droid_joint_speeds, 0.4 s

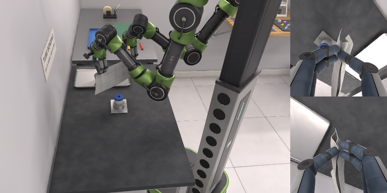R joints -53 24 105 -34 -102 -137, 439 156 232, 0 -1 -100, -100 9 0, 0, tips 0 -9 143, 12 9 145, -12 9 145. L joints 25 6 131 19 -101 160, 458 357 232, -1 0 -100, 100 -9 -1, 0, tips 0 6 143, 12 -8 145, -12 -7 145. Torso joints 709. Base. Camera -428 1093 949, 49 -62 -61, -76 -65 5

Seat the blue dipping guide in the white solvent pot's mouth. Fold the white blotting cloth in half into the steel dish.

[0.21, 0.08, -0.13, -0.02, 0.01, 0.07, 1.00, 0.000, 0.000, 0.000, 0.000, 0.000, 0.000, 0.000, 0.000, 0.000, -0.27, 0.28, -0.40, 0.01, 0.12, -0.05, 1.00, 0.000, 0.000, 0.000, 0.000, 0.000, 0.000, 0.000, 0.000, 0.000, 0.000, 0.000, 0.000, 0.000]
